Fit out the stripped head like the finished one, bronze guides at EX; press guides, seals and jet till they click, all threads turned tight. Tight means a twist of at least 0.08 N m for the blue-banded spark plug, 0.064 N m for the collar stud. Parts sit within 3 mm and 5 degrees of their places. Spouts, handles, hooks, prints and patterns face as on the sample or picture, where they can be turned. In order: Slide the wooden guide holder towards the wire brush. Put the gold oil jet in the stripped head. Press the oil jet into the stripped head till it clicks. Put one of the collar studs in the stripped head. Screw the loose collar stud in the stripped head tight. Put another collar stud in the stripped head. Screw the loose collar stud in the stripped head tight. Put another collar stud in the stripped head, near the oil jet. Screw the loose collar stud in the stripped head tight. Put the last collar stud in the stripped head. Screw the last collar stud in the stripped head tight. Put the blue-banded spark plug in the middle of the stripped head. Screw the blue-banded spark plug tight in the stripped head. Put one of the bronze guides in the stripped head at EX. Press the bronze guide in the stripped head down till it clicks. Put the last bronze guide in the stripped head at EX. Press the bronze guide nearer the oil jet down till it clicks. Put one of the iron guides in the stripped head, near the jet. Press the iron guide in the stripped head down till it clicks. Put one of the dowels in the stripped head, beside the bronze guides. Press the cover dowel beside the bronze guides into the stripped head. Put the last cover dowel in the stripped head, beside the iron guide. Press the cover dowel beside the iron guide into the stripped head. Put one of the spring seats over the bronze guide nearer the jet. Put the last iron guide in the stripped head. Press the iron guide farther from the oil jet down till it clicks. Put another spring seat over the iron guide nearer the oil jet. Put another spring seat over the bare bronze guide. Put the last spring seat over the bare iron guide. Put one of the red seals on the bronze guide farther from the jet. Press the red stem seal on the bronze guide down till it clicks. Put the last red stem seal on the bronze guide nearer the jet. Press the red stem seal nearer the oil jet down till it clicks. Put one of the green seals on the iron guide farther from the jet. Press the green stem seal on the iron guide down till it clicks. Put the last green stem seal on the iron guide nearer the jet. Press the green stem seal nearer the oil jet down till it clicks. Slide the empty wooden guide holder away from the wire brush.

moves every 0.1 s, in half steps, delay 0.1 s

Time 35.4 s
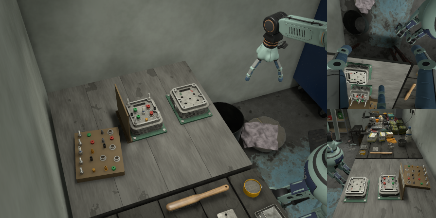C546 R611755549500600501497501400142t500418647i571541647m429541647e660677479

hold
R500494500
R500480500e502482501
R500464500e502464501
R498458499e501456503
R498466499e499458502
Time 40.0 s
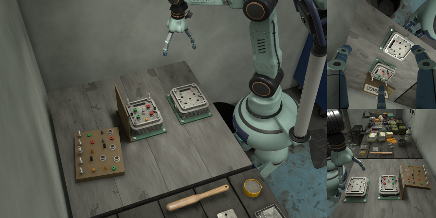C546 R516746586500600501534501406142t500418647i571541647m429541647e588667539

B505493500
hold
hold
hold
hold
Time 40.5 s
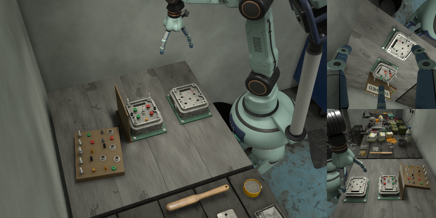C546 R513745588500600501534501406142t500418647i571541647m429541647e585667541

hold
hold
hold
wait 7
R474506483t500508500i493496500m507496500
R449510467500502500500t500512500i490494500m510494500
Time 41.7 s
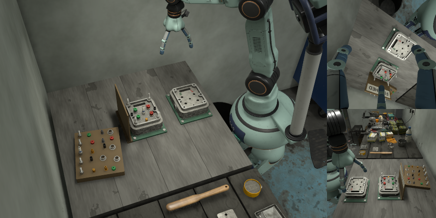C546 R513746588500600501534501406142t500418647i571541647m429541647e585667541

R437514458500516500500t500511500i490494500m510494500
R435514457499530502500t500509499i491495499m509495499
R434514454499538504500t500506500i491495500m509495500
R434514454496540505500t500505500i490495500m509495500
R435514457495538507500t500505500i490494500m510494500
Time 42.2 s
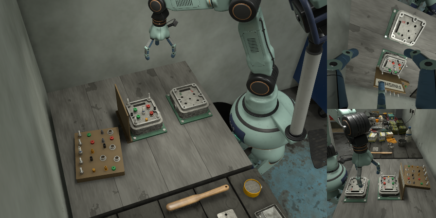C546 R495749576499600501511501401112t500434647i555532647m445532647e576670543

R435514457494538509500t500507500i490494500m510494500
R434512456494538509500t500508500i490494500m510494500
R434512456495538507500t500508500i490494500m510494500
R435514457493538506500t500508500i490494500m510494500
R435514457493536506500t500508500i490494500m510494500
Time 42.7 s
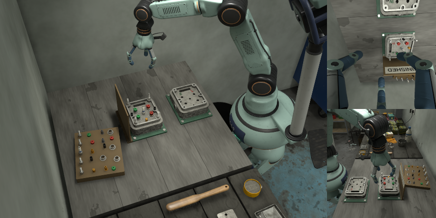C546 R477753564492600498475496403083t500445647i540523647m460523647e565675543

R435514457493536506500t500509500i489494500m511494500
R434514456493538508500t500511500i490494500m510494500
R434514456493538508500t500512500i495497500m505497500
R436514455491538505500t500512500i496498500m504498500
R436514455490538504500t500509500i499499500m501500500
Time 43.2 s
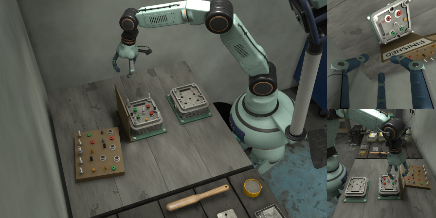C546 R458756551485599495443487419053t500460647i528516647m472516647e553682542

R435514457491536505500t500510497i485492494m515492494
R434514456491536505500t500505500i499500500m501499500
R435516457490536503500t500510497i488493495m512493495
R437522459492538499500t500500501i506504502m494503502
R437530458492538499500
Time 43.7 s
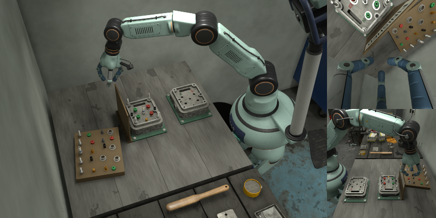C546 R440761539481598493419480445030t500474645i519511644m481511644e540694540

R444542462492536499500
R452554468494536500500t500498501
R464564477494538498500
R473572483493538497500
R481576488492536499500
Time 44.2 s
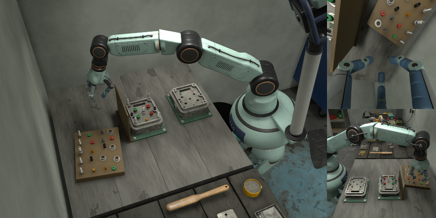C546 R427775530481598493404480479043t500470647i525515646m475514646e526713536

R487578490492536499500
R491578494492536499500
R493578495492536499500
R495566496494538498500
R496550499494534498500
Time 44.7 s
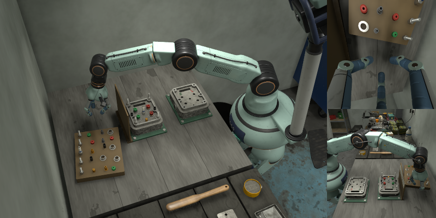C546 R424796528480598493403482515043t500470647i525515646m475514646e522722535

R498526499496520499500
R500508500
hold
hold
R499522491499500502500
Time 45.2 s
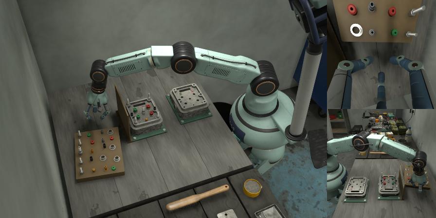C546 R423801528481598493405483528043t500470647i525515646m475514646e521726535

R498546484499500504500
R497558481
R497558486
R501544487
R503524486499498502500
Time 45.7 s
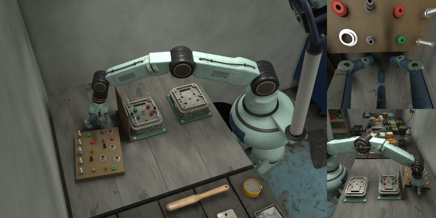C546 R423814524479598493406482528043t500470647i525515646m475514646e520730533

R504510478
R505502472
R505500465i502499501
R507500460
R508500458i504498501
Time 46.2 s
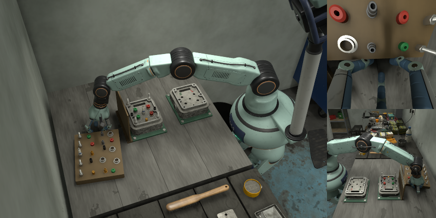C546 R424816518478597492405481527042t500471646i523516646m475514646e520730531

R508500458t500498500
R507502460i506497501
R507502460i507497501
R507502460i508497501
R508502458t500498501i509497502
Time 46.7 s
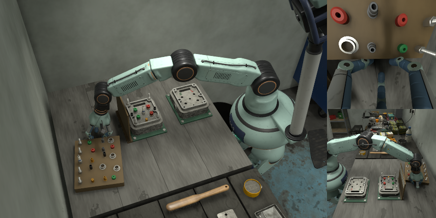C546 R426816509478597492406481527041t500471646i522516646m475514646e521729526

R508502458i510496502
R508502458t500498501i511496502
R508502458
R508502458t500498500i511496501
R509502461i512496501
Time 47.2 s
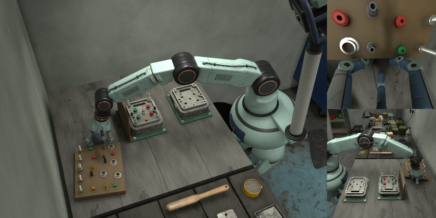C546 R427816499478597492406481528042t500470647i523515647m475514646e522729521

R509502461
R508502458i512496501
R508502458
R509502461
R507500466t500504500i502495500m504498500
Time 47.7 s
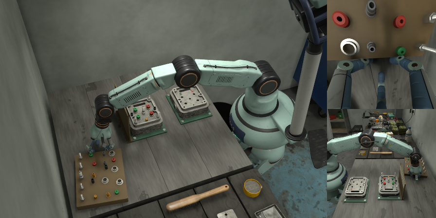C546 R429816490478597492406481528044t500469647i526515647m475514646e523729517

R503484486t500505500i497497500
R499466504t500505500i496497500
R498446510t500505500i495498500m503498500
R498438506t500507498i490496497m509495497
R499456502t500522489i473485484m527485484
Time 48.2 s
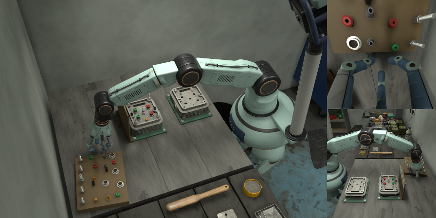C546 R429807489478597492406481527033t500476647i522512647m479512646e524726516

Rt500506498i492496497m507496498
Rt500494503i507504504m493504504
hold
R501500498t500498503i503502504m497502504
R502498490i498499501m502499501
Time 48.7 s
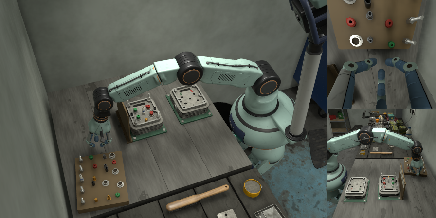C546 R430804489478597492406481527025t500478646i518510646m483510646e525724516

R506496481501502498500t500506500
R508496475499516497500t500506500i496498500m504498500
R506498474495530496500t500505500i496498500m504498500
R508498475493536495500t500505500i496498500m504498500
R507498477493536495500t500505500i496497500m504498500
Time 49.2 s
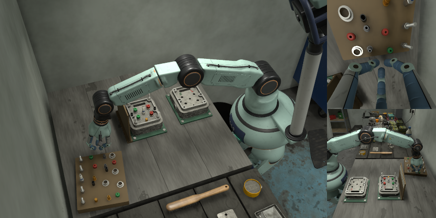C546 R431803483480598493410484542012t500487647i512507647m488507646e525725514

R506498474493536497500t500505500i496497500m504498500
R506500474493536497500t500505500i496497500m504498500
R507502477493536497500t500505500i495497500m504497500
R506506481494534498500t500504500i495497500m504497500
R503506488496520499500t500502499i497499499m502498499
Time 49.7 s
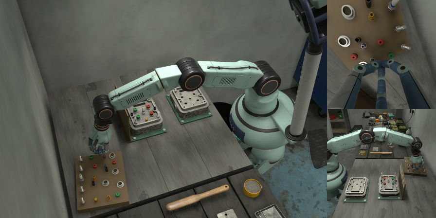C546 R433803477480598493430491571001t500493647i508504647m492505647e526727510

R501502496498506499500t500506497i494496496m506496496
Ri493496496m506496496
hold
R500504500
R501520498
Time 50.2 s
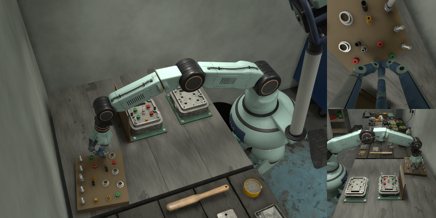C546 R433804476480598493434492575000t500493647i507504647m493504647e526727510

R501534498
R506532500
R512522503
R520508504i494497497
R526502506t500507497i491495495m508495496
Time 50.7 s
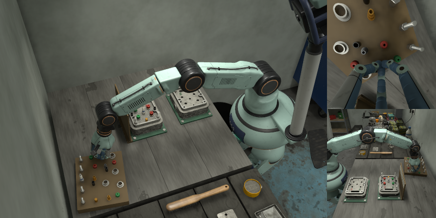C546 R435810476480598493434492575000t500494647i507504648m494504646e526727509

R529502507t500512494i485491490m513492492
R527500507t500517490i479487484m519488486
R517500505
Rt500515491i479488485
R504500501m517491488
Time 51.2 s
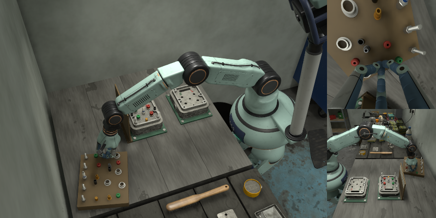C546 R440810477480598493434492575000t500496646i507505647m496501645e529719510

hold
R501498503
R496486500
R492470499
R494452500t500513492i482489487m515492489
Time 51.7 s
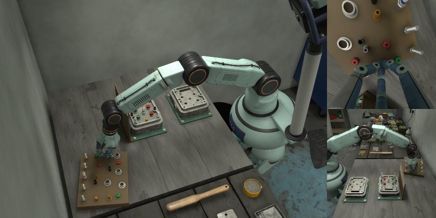C546 R440808477480598493434492575000t500496646i506505647m496502646e529719510

R496446500t500514491i480487486m517490488
R498464499t500515491i479487485m518490487
hold
hold
R500500500
R500500496t500514492i483489488m516491489
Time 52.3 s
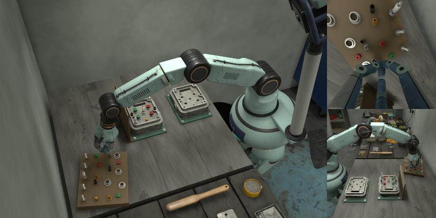C546 R439800477480598493434492575000t500495647i506504647m495503646e530717511

R503500467t500506496i492494494m507496495
R506502431497500503500t500503498i496496497m503499498
R509506407492498510500t500503498
R511504397485494516500t500503498
R513502391484490519500
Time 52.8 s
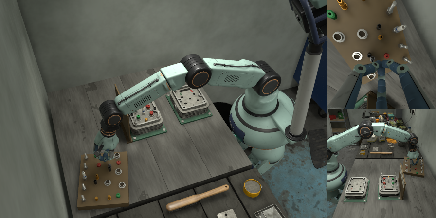C546 R440800464477597490434492574000t500493647i507504647m494504646e531719505

R511502392484488519500
R511506392490488515500
R509510398496490511500
R507514419497492507500
R504516446
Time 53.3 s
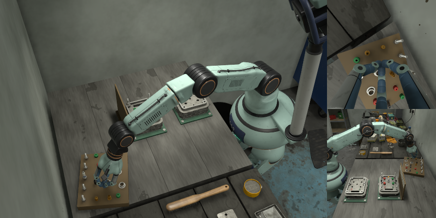C546 R443801434465591477428490568000t500493647i507504647m494504646e535723494

R501510475
hold
hold
Rm504499498
R500504500i495497497
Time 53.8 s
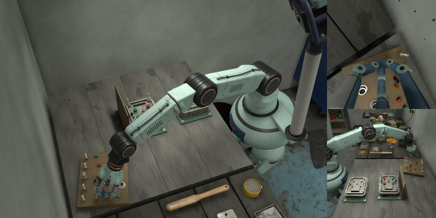C546 R443803427464590476427489567000t500493647i507504647m494504646e535728490

R500520500
R502534501
R506532502
R512520503
R519508506
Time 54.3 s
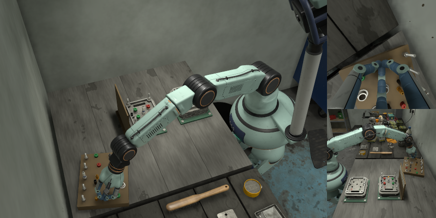C546 R444809427464590476427489567000t500493647i507504647m494505646e535730490

R524502510501500498500
R528502511t500506497i491495495m506496497
R528500511t500511494i484491490m513492492
R519500507t500516491i479488485m518489487
hold
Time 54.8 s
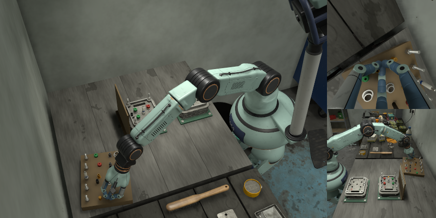C546 R450810428465590476427490567000t500495646i507504647m495504646e537722491

hold
Rm516490488
R504500501
R515500506t500514492m517490488
R527498509
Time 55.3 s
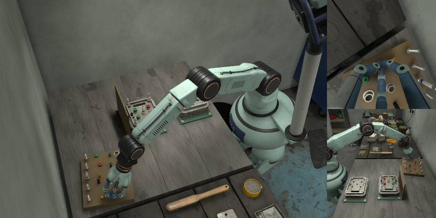C546 R451810429465590476427490567000t500496645i507504647m497502645e537721492

R532498511
R532500511
R521500506i478487485
hold
Rm515492489
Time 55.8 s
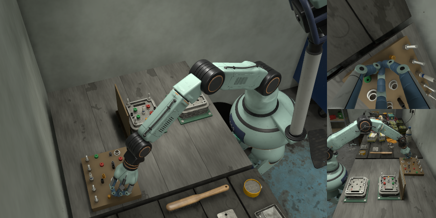C546 R457810431465590476427490567000t500497645i507505648m498501644e540714493

hold
R502496501
R496486499
R491470496
R493454497t500513493i482488487m514493491
R496446499t500515491i480487485m516491489
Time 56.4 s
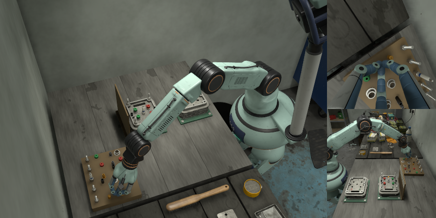C546 R456807431465590476427490567000t500495647i506505648m497501645e541714493

R501464498t500516490i479487484m517491488
hold
R500500500t500517490i479487485m517490488
hold
R497498503t500514492i483490488m514492491
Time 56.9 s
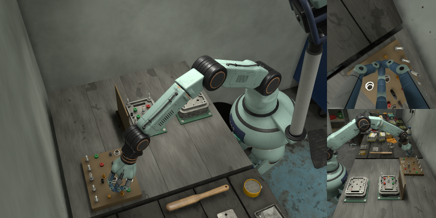C546 R456800431465590476427490567000t500494647i507504647m496503645e542711494

R484494517t500507496i491494494m506497497
R470490533500502500500t500504498i495497497m502499499
R461486543498514499500t500503498m502500499
R460484546495526496500t500504497
R458484546493530495500t500504497
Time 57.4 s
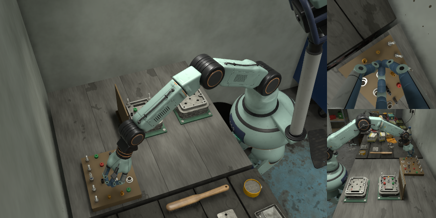C546 R450798437464590477430490570000t500493648i507504648m495504646e540711497

R459486544493530497500
R458490546493532497500t500504498
R461492545491532494500
R465498538490530494500
R474504528489528496500
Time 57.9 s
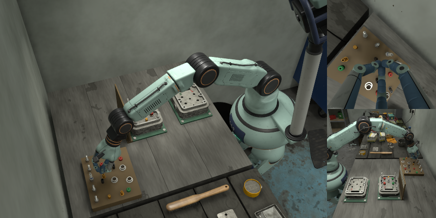C546 R439794450462591481453499588000t500493647i507504648m495504646e535714502

R487504516493518497500t500504498
hold
hold
hold
hold
R501524498
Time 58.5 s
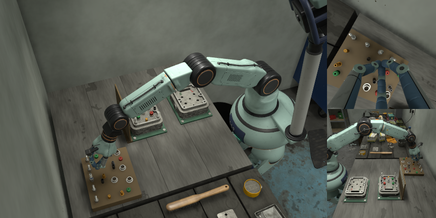C546 R435794454462590481466505594000t500492647i507504648m495504646e534715503

R503548499
R503562499m503500499
R503560499
R507548499
R512526498t500503498
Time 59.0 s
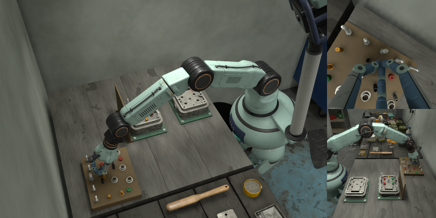C546 R436807453462591481465505594000t500493647i507504648m495504646e532720502

R520512499
R526504500
R532502502t500508496i489493493m508495495
R532502502t500514493i482490487m514491490
R521502502t500516491i479488484m517489487
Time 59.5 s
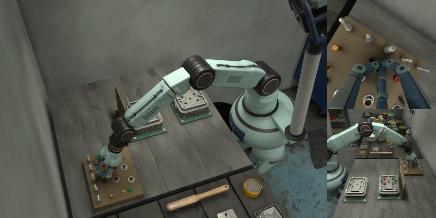C546 R440810453461590480465505594000t500493646i508504648m495505646e534716502

Rm516489488
R506500502i479488485
Rt500514492m516489489
R506500502
R514500503
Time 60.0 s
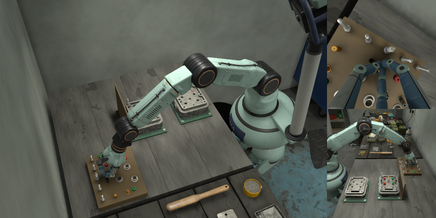C546 R443810453462590481465505594000t500496646i507503647m497504645e535715502

R526500506t500515492i478489485m516489488
R536500508
R540500507
R539500509
R539500509
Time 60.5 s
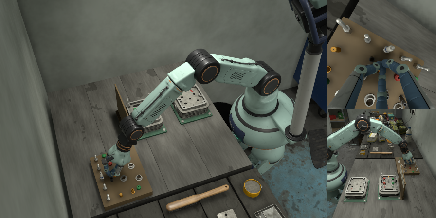C546 R448810454461590481465505594000t500496646i508503648m497503645e538709503

R539500509
R539500509
R538500509
R539500509
R539500509
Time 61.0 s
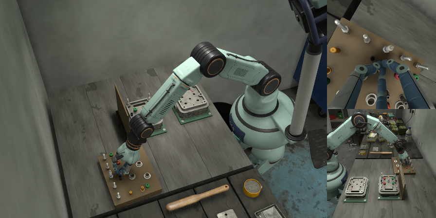C546 R457810456462590480465506594000t500496646i508503648m497503645e542703504

R539500509
R538500509
R538500509
R539500509
R539500509
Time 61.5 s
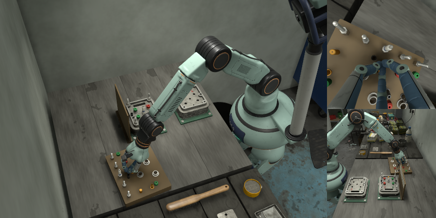C546 R466810458462590480465506594000t500496646i508503648m498503645e546697505

R536500508
R531500508
R521500506501500498500
R512500503
hold
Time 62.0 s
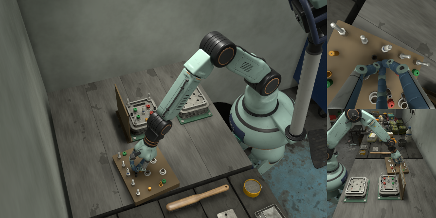C546 R474810460462590480465506594000t500497646i508504648m498503645e550693506

hold
R497486501
R491470501
R491452501
R496446500
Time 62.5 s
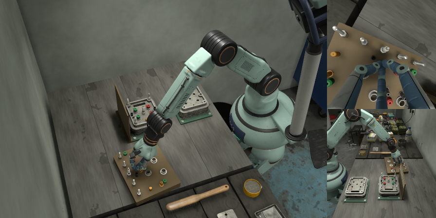C546 R473807460462591481465506594000t500496647i508504648m497503645e551692507

R500466500
R500488500
hold
Rt500516490
B499501500
